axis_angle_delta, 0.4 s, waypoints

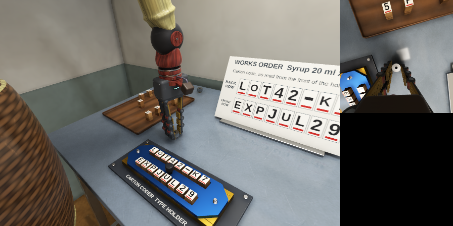R 440 -275 31, -1 0 -100, 80 -60 -1, 26. Base. Camera -24 -451 370, 81 33 -49, 32 -94 -9

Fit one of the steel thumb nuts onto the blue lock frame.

position: -1.2 0.6 3.6; rotation: -0.04 -0.03 1.00 7.1; gripper: 0.0
base: 0.0 0.0 0.0
